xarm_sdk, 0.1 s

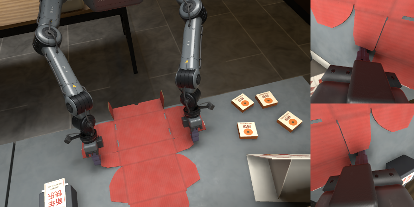R 718 -237 865, 35 -1 -94, 94 0 35, 0. L 719 195 865, 38 1 -93, -93 0 -38, 0. Base. Camera 1281 -35 1861, -62 8 -78, 22 97 -8
right.set_servo_cartesian([718.2, -236.5, 864.8, 159.4, 0.5, 89.9])
right.set_gripper_position(0)
left.set_servo_cartesian([719.2, 194.8, 865.0, -158.0, 0.4, -89.7])
left.set_gripper_position(0)
base.move(0.0, 0.0, 0.0)

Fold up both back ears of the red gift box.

right.set_servo_cartesian([718.3, -226.8, 871.1, 162.0, -3.5, 90.3])
right.set_gripper_position(2)
left.set_servo_cartesian([718.5, 186.0, 871.4, -158.3, -3.6, -90.0])
left.set_gripper_position(3)
